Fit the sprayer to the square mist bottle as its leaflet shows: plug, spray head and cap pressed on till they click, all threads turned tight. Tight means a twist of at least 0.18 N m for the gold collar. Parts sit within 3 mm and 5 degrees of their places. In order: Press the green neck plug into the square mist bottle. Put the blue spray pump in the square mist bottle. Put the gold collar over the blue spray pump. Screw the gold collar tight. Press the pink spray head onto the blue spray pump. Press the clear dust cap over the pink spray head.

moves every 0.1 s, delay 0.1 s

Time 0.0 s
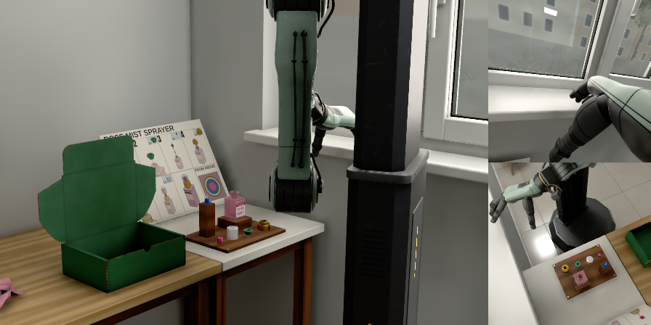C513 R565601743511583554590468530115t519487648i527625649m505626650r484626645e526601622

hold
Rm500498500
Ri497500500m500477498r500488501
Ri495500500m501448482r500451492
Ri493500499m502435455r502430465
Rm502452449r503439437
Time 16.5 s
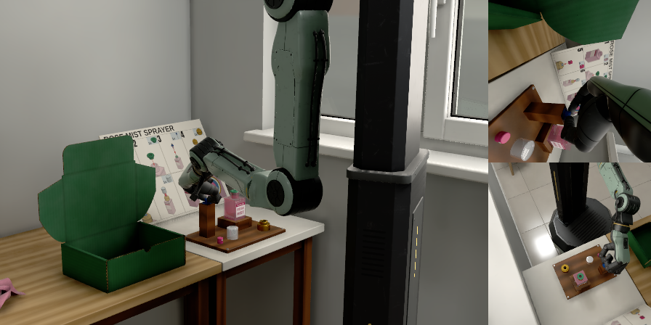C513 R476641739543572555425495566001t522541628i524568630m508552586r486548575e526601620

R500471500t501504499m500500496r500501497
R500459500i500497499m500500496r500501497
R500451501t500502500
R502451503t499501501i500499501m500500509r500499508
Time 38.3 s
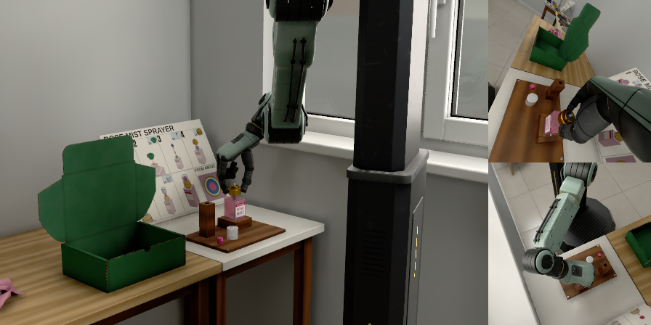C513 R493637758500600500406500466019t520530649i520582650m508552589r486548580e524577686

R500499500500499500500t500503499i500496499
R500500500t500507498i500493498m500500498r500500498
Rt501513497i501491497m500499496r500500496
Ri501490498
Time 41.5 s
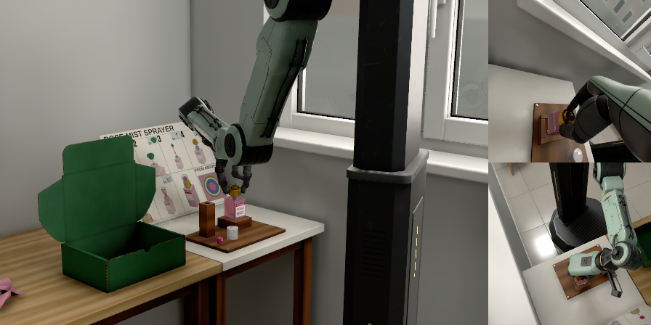C513 R494637758500600501598500519018t519531649i520581650m509554576r486551568e502586668

R500500500499503500500
R500500500499492500500t501499500i500501500
R500500499499477500500t501499500i500501500
R500500499500464500500t501497500i500503500
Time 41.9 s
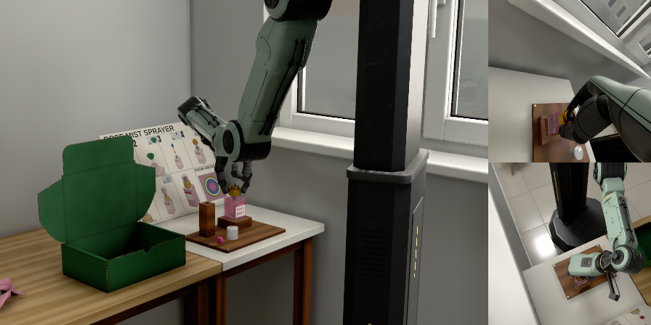C513 R494637758499600500598500521020t519529649i520583651m509554576r486551568e501585671

R500500499501459500500t500495500i499505500m500499504r500499503
R501500499501460500500t500497500i500503500m500498508r500498507
R501500500501461500500t500499500m500498509r500497508
R500500500501463500500m499499508r500498508
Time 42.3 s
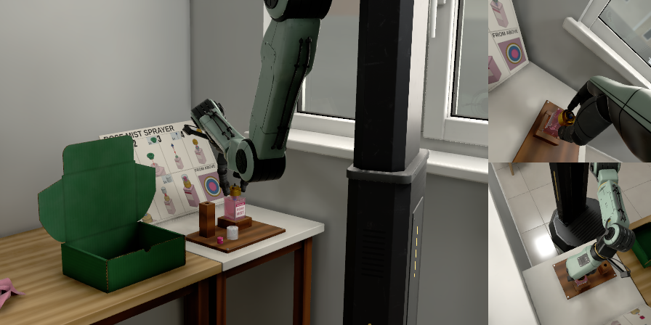C513 R494637758500600500569500573025t520525649i519587651m509553581r486550572e509593657

R500500500501465500500m499500506
R500500500501466500500i500500499m500500503r500500503
R500500500500467501500m500500502
R500500500500468501500r500500501
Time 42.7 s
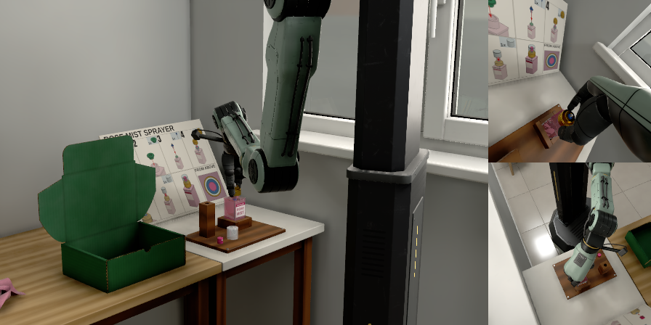C513 R494637758501600500522500598025t520526649i520587650m508552588r486548579e516597648

R500500500501469501500
R499500500501470501500
R499500500500470501500
R500500500500469500500
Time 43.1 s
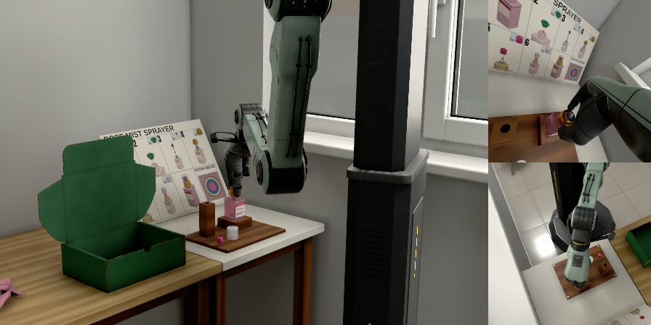C513 R493637758500600501476500597025t520526649i520587650m508552589r486548579e520598646

R500500500500469500500
R500500500500469501500
R500500500499467501500
R500500500499466500500
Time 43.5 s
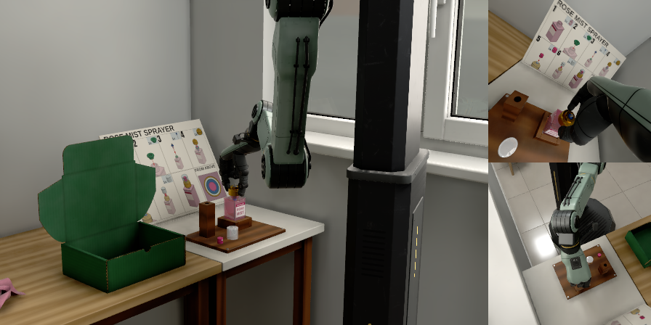C513 R493637758500600501434499575025t520526649i520587650m508552589r486548579e523596652

R500500501499464500500
R500500500499462501500
R500499500499460501500
R500499500499458500500
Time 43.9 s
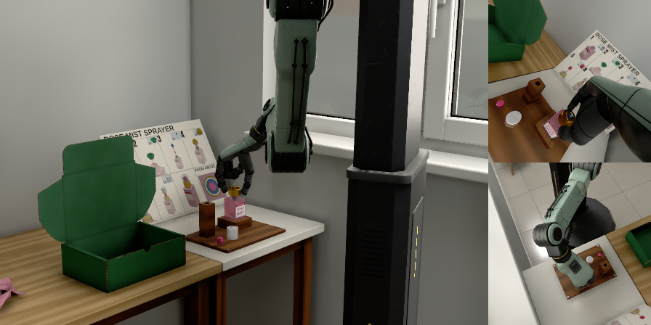C513 R493637758500600501404500528025t520526649i520587650m508552589r486548579e525590666

R500499500499457500500
R500499500499463500500t500503500i500499500
R500498500499476500500t500505500i500497500
R500499499499488500500t500505500
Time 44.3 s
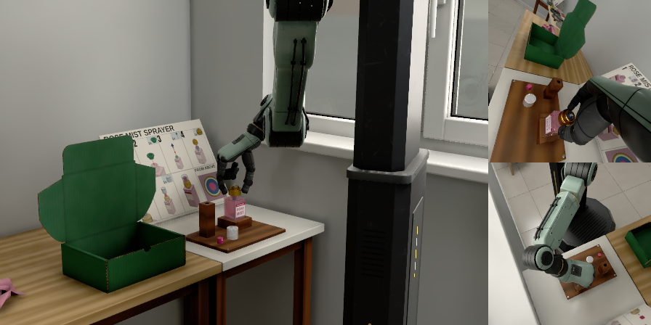C513 R493637758499600501404500471023t520527649i520586650m508552589r486548579e524579684

Rt500505500i500497500
R500499499500499499500t499500500i500497500
Rt500499500i500496501
Rt500501500i499500500
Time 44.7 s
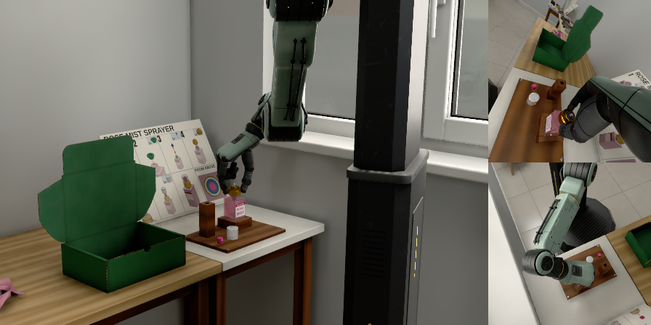C513 R494637758500600501406500465019t519530649i520584650m508552589r486548579e523576687

Rt501506499i500497499r500500499
R500500500500502500500t501510498i501494498m500500497r500500497
R500500500500506500500t501512497i501492498m500500496r500500496
R500500500500519500500i501492498
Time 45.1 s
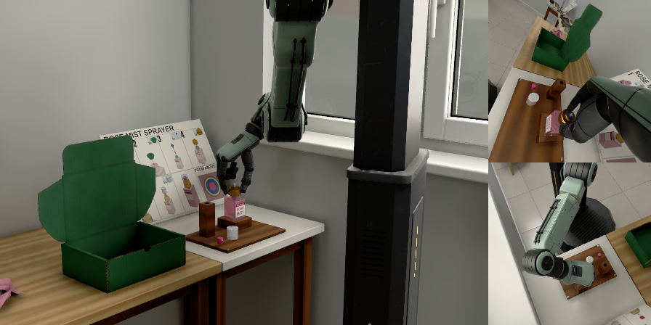C513 R494637758500600501406500467017t519532649i520582650m508552587r486548578e523576687

R499500500500533500500i501491498m500500496r500500497
R500500499500539501500m500500496r500500497
R500500499500541501500m500500496r500501497
R500500500500542500500m500500496r500501497
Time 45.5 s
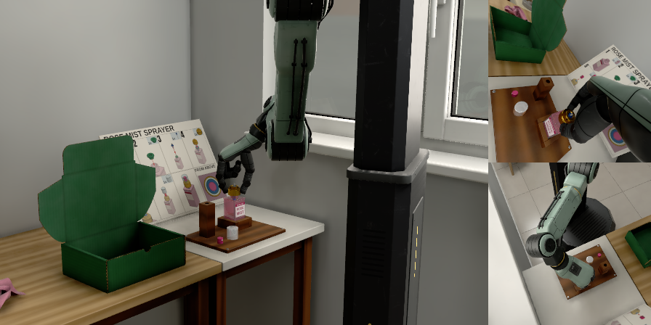C513 R494637758500600500401500515016t519533648i520582650m508552582r486548574e525585675

R499500500501540500500m500500496r500501497
R499500500501537500500
R500500500501535500500m500501497r500501497
R500500500501534500500
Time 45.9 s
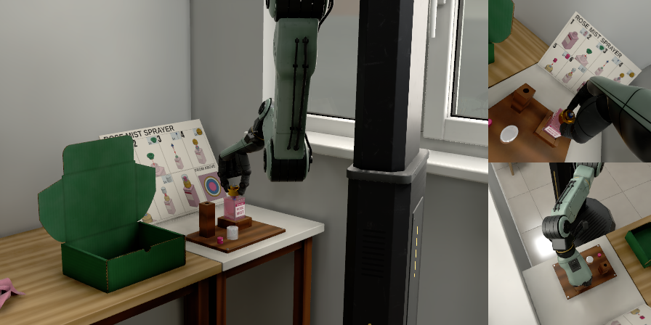C513 R494637758500600499426500568016t519532648i520582650m508552578r486549570e524594658

R499500500501532500500
R499500500501531500500m500501499r500502498
R500500500501531499500
R500500500500531499500
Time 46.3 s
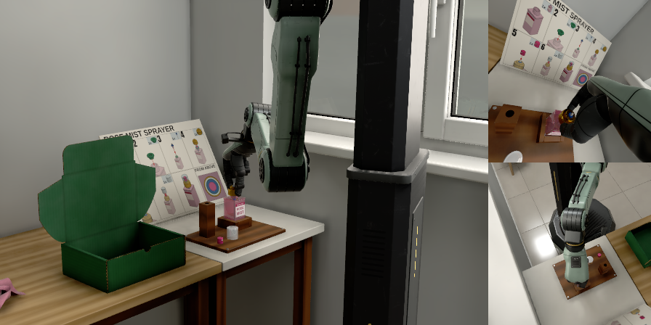C513 R494637758499600500467500594016t519532648i520582650m508554576r486551568e522597648

R499500500500531500500
R499500500500531499500
R500500500500531499500
R500500501500532499500
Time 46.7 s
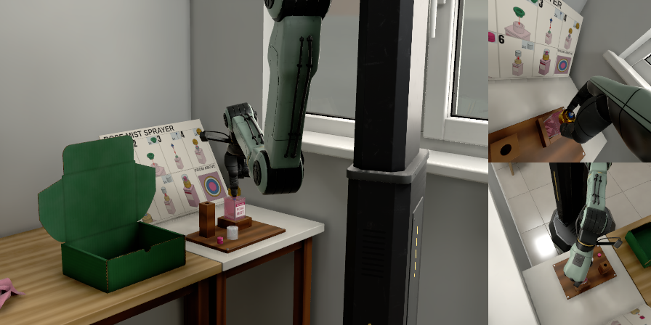C513 R494638758499600500513500599017t519532648i520582650m508554576r486552567e519598646

R500500501500532499500
R499500500500533499500
R499500500500536499500
R500500501499538499500
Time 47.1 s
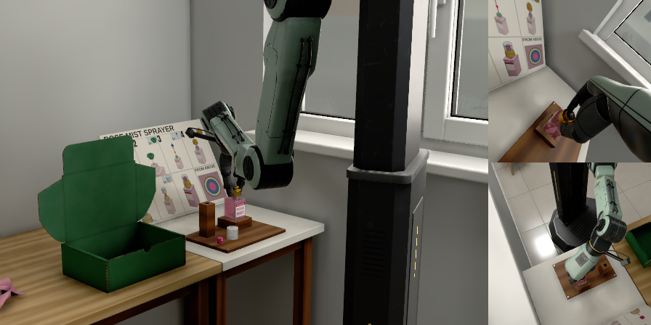C513 R494638758499600501559500581017t519532648i520582649m508554576r486552567e513596651

R500500501499539500500
R499500500499540500500
R499500500499540499500t503508499i501492499
R500499500499531499500t501503500i500497500
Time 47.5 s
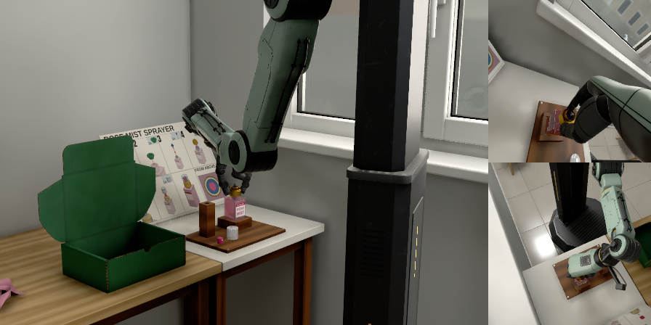C513 R493638758499600501594501534017t519532648i520582649m508554576r486552567e505589663

R500499500499517499500t499500500i500501500
R500500500499504500500t500499500
R500500500499495500500
R501500500499480500500t501499500i500501500
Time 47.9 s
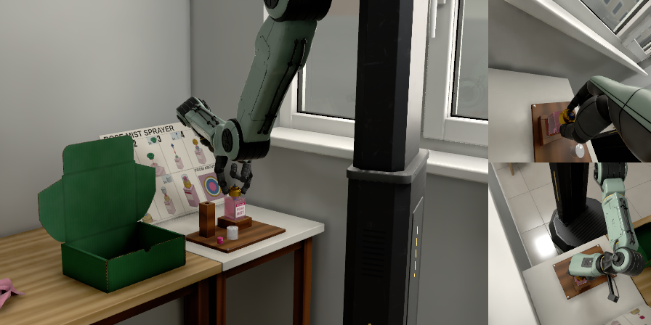C513 R493638758500600501599500514019t518531649i520584650m508554576r486552567e501584671

R500500500500466500500t500498500i500502500
R500500499500460500500t500498499
R501499499500460500500i500501500
R501500500501461500500t500498500m500499504r500498504
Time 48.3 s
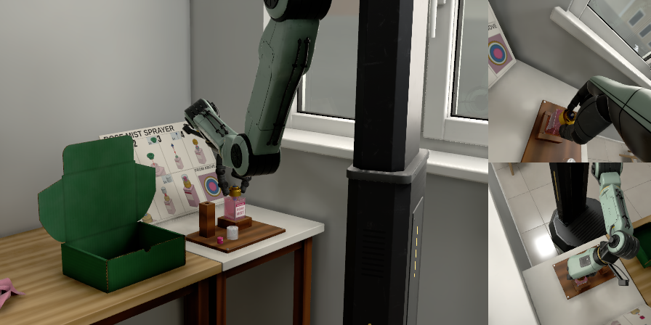C513 R493638758500600499580501559022t519529648i520585650m508554576r486552567e506591661

R500501500501462500500m500499507r500497507
R500500500501464500500m500500507r500497509
R500499500501466501500t501499500m500500507r500498508
R500499500501467501500m500500507
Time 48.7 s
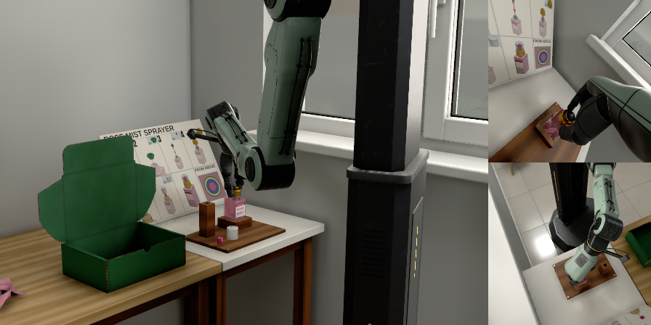C513 R493638758500600500537500593023t519527648i520585650m508553583r486549575e514596650

R500500500501468501500m500500503r500500503
R500500500501469501500i499501500m500500503
R500500500500469500500m500500502r500500501
R500500500500469500500
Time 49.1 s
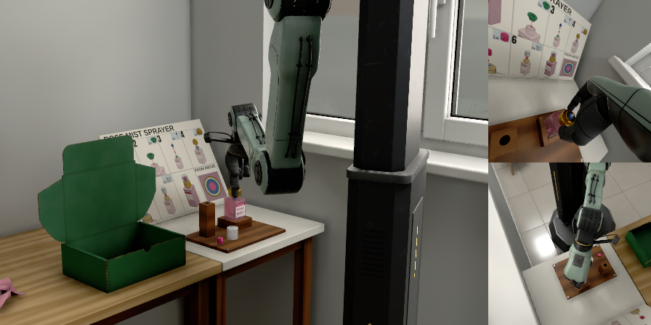C513 R493638758500600500489500599024t519526648i520586650m508553588r486548579e519598646

R500500500500470501500
R500500500500470501500
R500499500500469501500
R500500500500467501500
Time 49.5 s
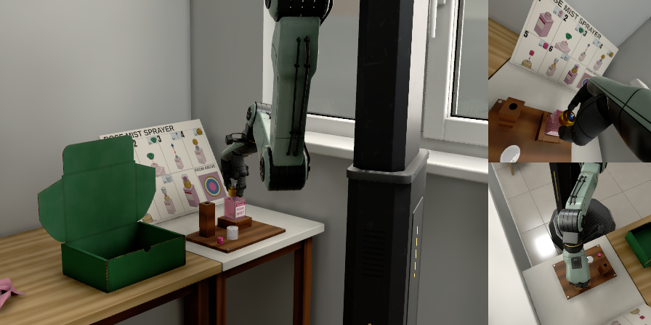C513 R493638758500600500446500584024t519526648i519587650m508553589r486548579e522597650

R500500501500466500500
R500500501499465500500
R500499500499462500500
R501499500499460500500
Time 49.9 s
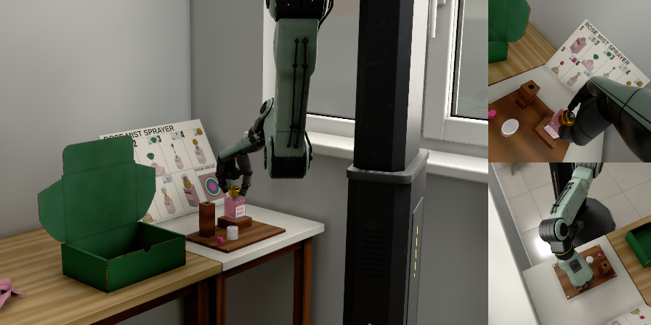C513 R493638758500600501411500545024t519526648i519587650m508553589r486548579e524593661

R500499500499458501500
R500499500499457500500
R500499500499461500500t500501500i500499500
R499499500499473500500t500504500i500496500
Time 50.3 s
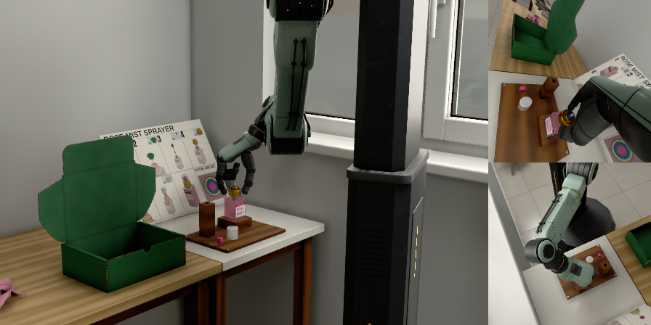C513 R493638758500600501401500484024t519526648i519587650m508553589r486548579e525582679

R500499499499486500500
R500499499500494500500t500504500i501496500
R500499499t500498500i501496500
Ri501496500
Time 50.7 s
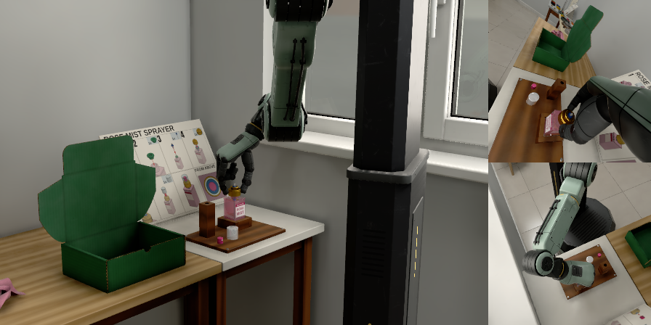C513 R493637758499600501407499464019t520530648i520583650m508553589r486548579e523576687

Rt500501500i499500500
Rt501507499i500496499m500500499r500500499
R500500500499503500500t501515497i501489497m500500496r500501497
R501500500499507500500t502522494i503480494r500500496
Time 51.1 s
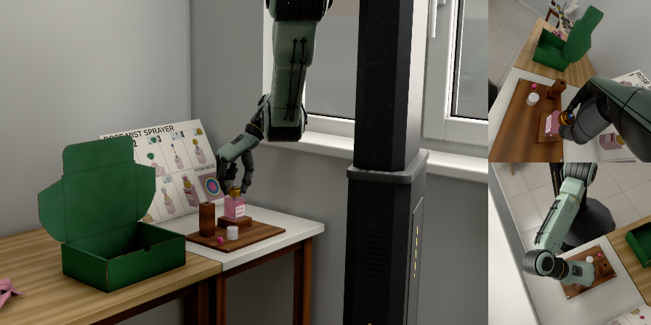C513 R493638758499600500406500465018t520530648i520581650m508553589r486548579e523576687

R501500500500518500500t502524493i504478493m500500496
R500500500500532499500t503524493i504477493m500500496r500500497
R500500500500539500500m500500496r500500497
R500500500501541500500m500500496r500501497
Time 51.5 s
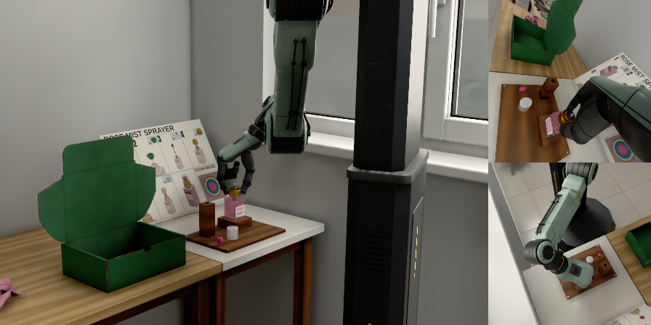C513 R493638758500600499400500500016t519532648i521580649m508553583r486549574e525582680

R500500500501541500500m500500496r500501497
R500500500501539500500
R500500500501537500500m500500497r500501497
R500500499501536500500m500501497r500501497
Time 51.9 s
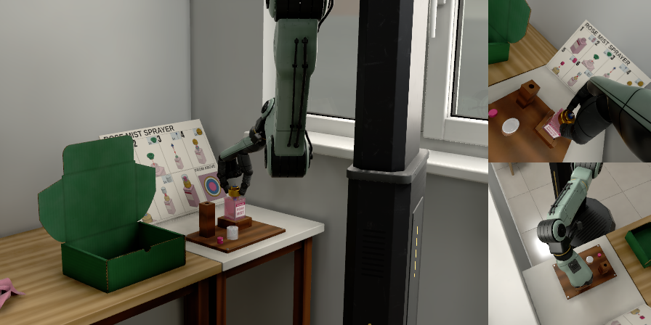C513 R494638758500600500417500556016t519532648i521580649m508553579r486550571e525592662

R500500500501534500500
R499500500500532500500m500501498r500501498
R499500500500531499500
R500500500500531499500
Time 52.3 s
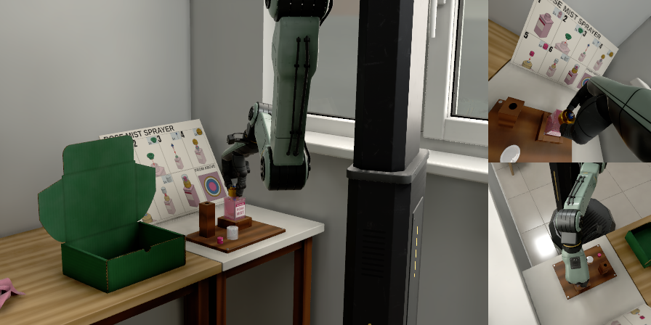C513 R494638758499600500456500590016t519532648i521580649m508554576r486551568e522597650

R500500500501531499500
R500500500501531499500
R499500500500531499500
R499500500500531499500t505524493r500501500
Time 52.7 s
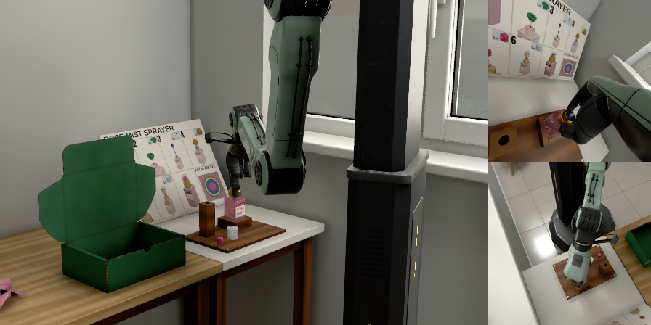C513 R494638758499600500501500600016t519532648i521580649m508554576r486551567e520598646

R500500500500531499500
R500500500499532500500
R499500500499534500500
R499500500499534499500
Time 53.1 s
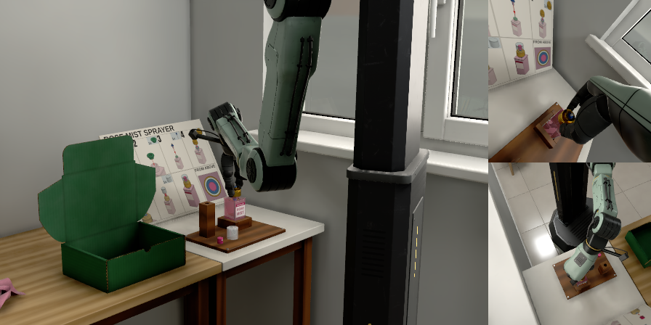C513 R494638758498600501548500588016t519532648i521580649m508554576r486552567e515597649

R499500500499533499500
R499500500499530499500
R500500500499527499500t508524493i502478493
R500500499499525499500
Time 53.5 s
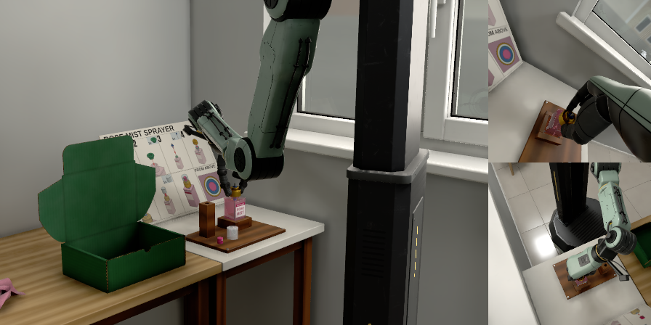C513 R494638758499600501583500556016t516532648i522580649m508554576r486552567e508592658

R500500499499522499500
R500500499499518500500
R500500500499515500500t511524493i503479493
R500500500499512500500
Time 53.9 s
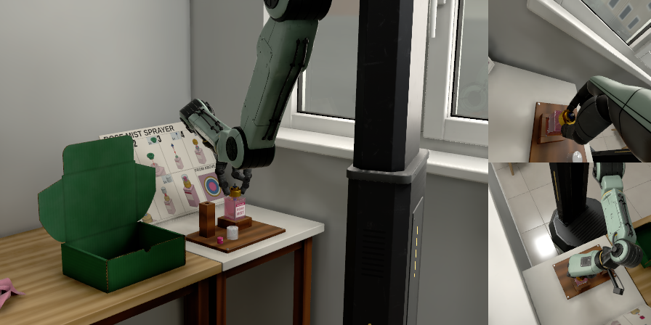C513 R494638758500600501596500529016t515532648i521580649m508554576r486552567e503588666

hold
hold
R500500499500499500500t512522494i502481494
R500499499500498500500t505510498i500491498
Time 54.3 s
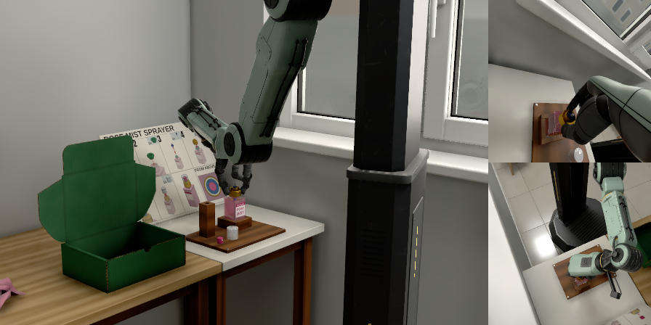C513 R494638758500600501597500523016t515532648i521579649m508554576r486552567e502586669

R499499500500497500500t499500500i500501500
R499499500500496500500t499499500
R500498499500494500500
R500497499500490500500t501499500i500500499
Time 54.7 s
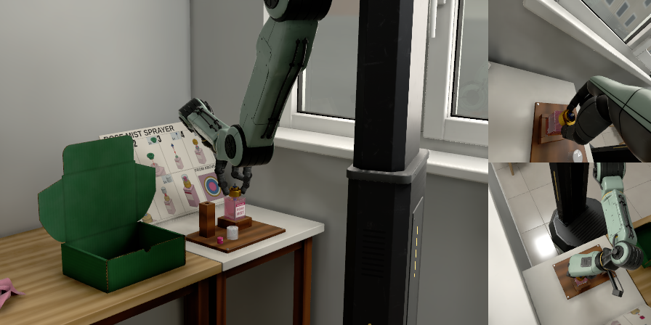C513 R494638758500600501596500529019t515530648i521582650m508554576r486552567e503587667

R500498500500478500500t500498500i500501500
R500499500500466500500t500497500i500503500
R501500499500461500500
R501499500501461500500
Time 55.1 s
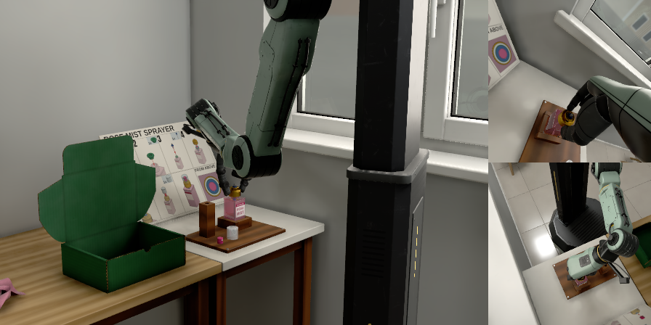C513 R493637758500600500577500563022t515528648i521584649m508554576r486552567e507592660

R500499500501464500500t502499500i499501500m500499505r500498504
R500494499501476499500t503499500m500498509r500497507
R499487498501489498500i499501501m500499510r500497508
R494479493500492495500t502499501m500500508r500498507
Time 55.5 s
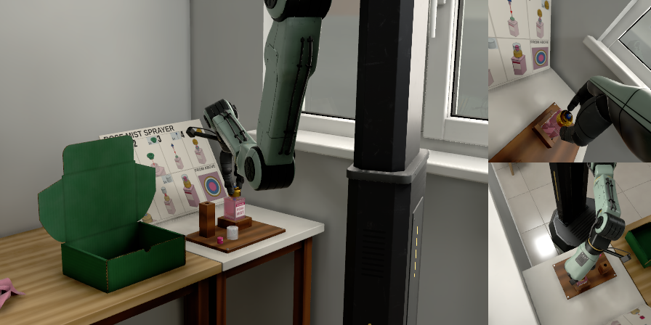C513 R494635758502600500543499590023t517526648i520585649m508552582r486549573e514596650

R489476486500490491500t502501501m499500506r500499506
R485480478500488489500t502504501i500496500
R482487471500487489500t501506500i500494500
R481495469500486489500t500506500i500494500m500500501
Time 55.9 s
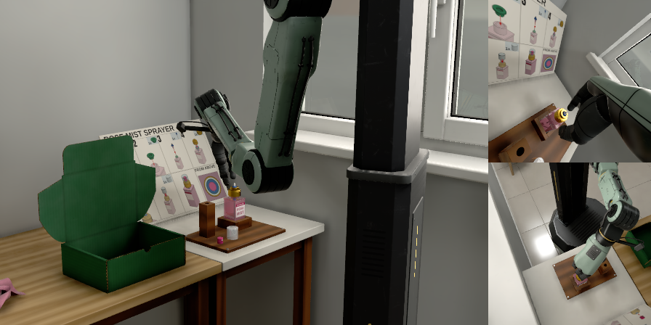C513 R489626750515599502528494596021t519528649i520584650m508552589r486548579e513597647

R481502470500486489500t500503499i500496499
R482507471500486488500t501511497i501489497m500500498r500501498
R483510472499486488500t500501500i500498500m500501500r500501500
R484513473499487489500t501506499i501493499m500500499r500500499
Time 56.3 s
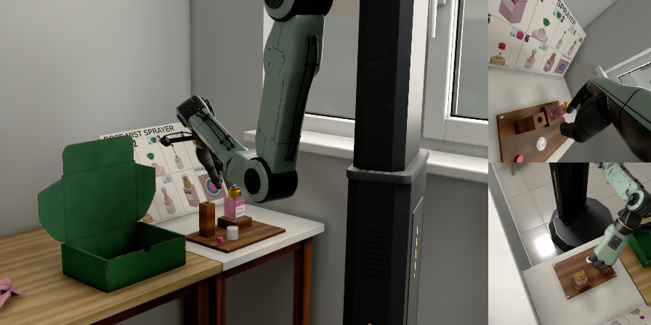C513 R481627737532595508505490599008t520536647i521575649m508552589r486549579e514599637

R485515474500487489500t501511497i502488497m500500497r500500497
R486518474500486489500t500499500i500501500m500500501r500500501
R487520474500486489500t499494502i499508502
R490524475500486489500
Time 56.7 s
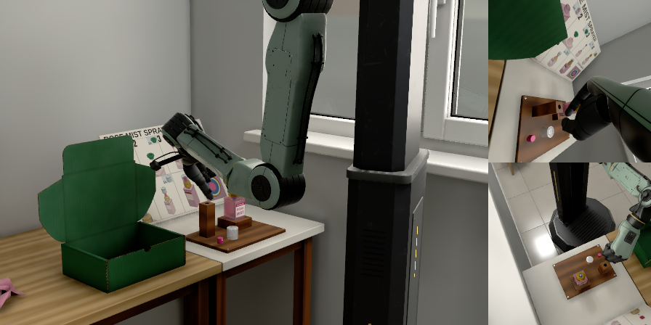C513 R475634726545588516483491598001t520541647i522571648m508552588r486549578e517601629

R492527477500487489500i499505501
R497530481499488490500
R501530486499488491500
R505527493500490493500
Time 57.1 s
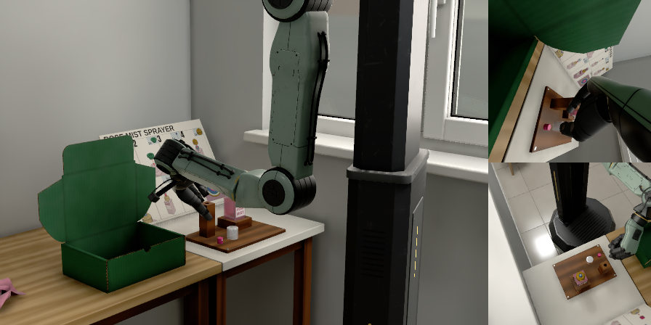C513 R473645717555579525463496593013t519534649i521578650m508553590r486549580e522601623

R508522497500493494500
R508515501500495496500
R505509502500497498500
R503504501
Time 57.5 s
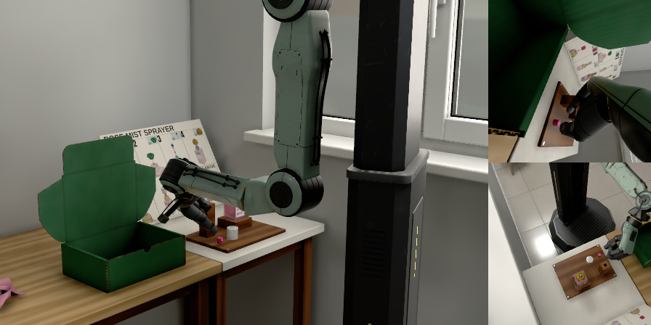C513 R476654717559574531453499589013t519534649i521578650m508553590r486549580e526601620

R501501500
hold
hold
R503504502
R508509504
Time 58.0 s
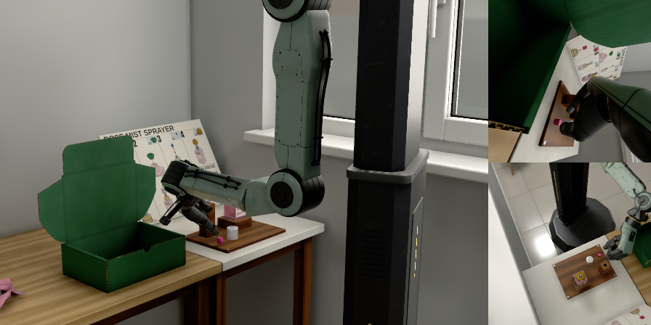C513 R477654717559574532453500588013t519534649i521578650m508553590r486549580e526601619

R512513506
R512515507500499500500
R510512505
R506507503t500504500i500498500
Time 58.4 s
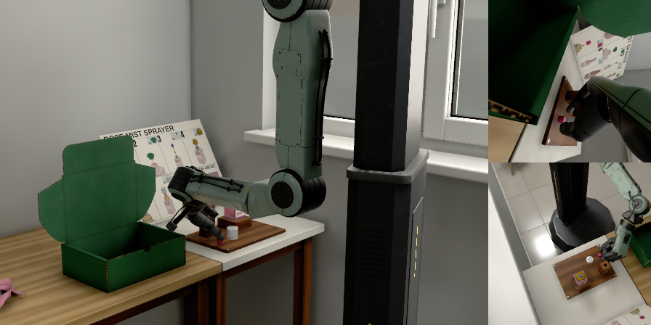C513 R481659719559574532453500588013t519534649i521578650m508553590r486549580e527601619

R503504501t500507500i500495500
R501502500t500507500
Rt500506500i500495500
Rt500505500i501495500
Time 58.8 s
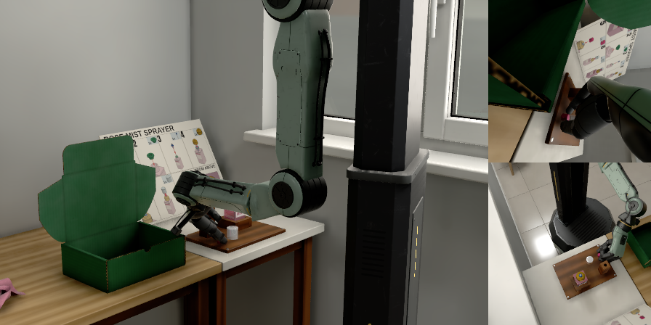C513 R483662720559574532453500588005t519539649i521575650m508552590r486549580e528601618

Rt500501500i500499500
Rt501504498i501496498m500500499r500500499
Rt501507497i501494497m500499496r500500496
Ri501494498
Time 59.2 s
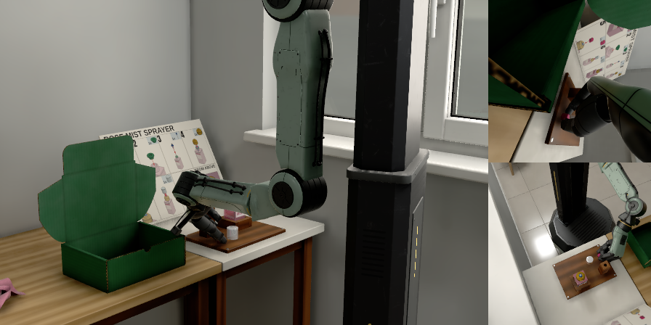C513 R483662720559574532452500588003t519541649i521573650m508553590r486549580e528601618

Ri501494499m500500496r500500496
Rm500500496r500500497
R500499500m500500496r500500497
R501494500500499500500m500500496r500501497
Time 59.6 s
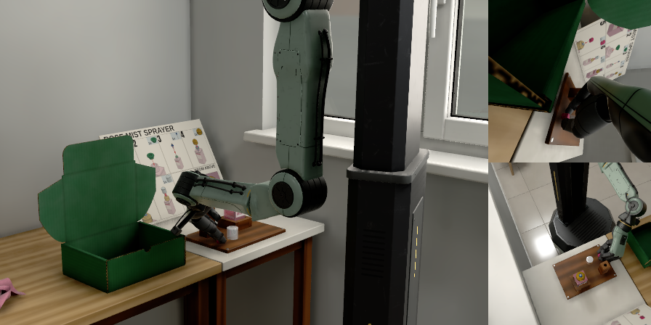C513 R483662720559574532452500588001t520542648i521573650m508552585r486549575e528601618

R501486501500496500500i500493498m500500496r500501497
R502474502500491500500
R503463505500487500500i501493498m500501497r500501497
R505459509500484500500
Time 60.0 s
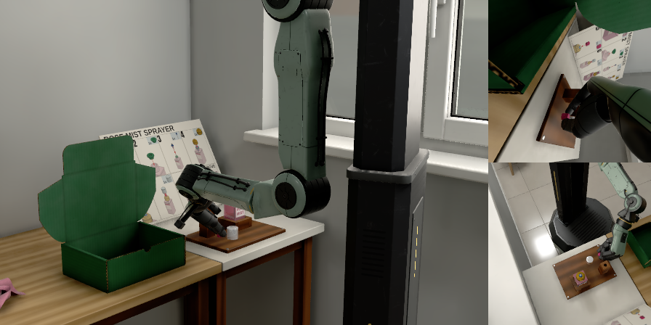C513 R483655721556574536446500584001t520542648i521573650m508552580r486550571e530601616

R506461514500483500500
R507466519500484500500
R508469522500484500500
R509473526501484500500
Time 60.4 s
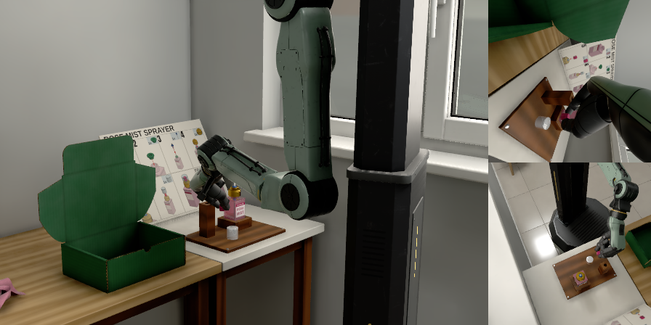C513 R485639727545575548427500569002t520542648i521572650m508553578r486551569e532601611

R510476531501485500500
R511480535500488500500
R511483538500492500500
R510489537
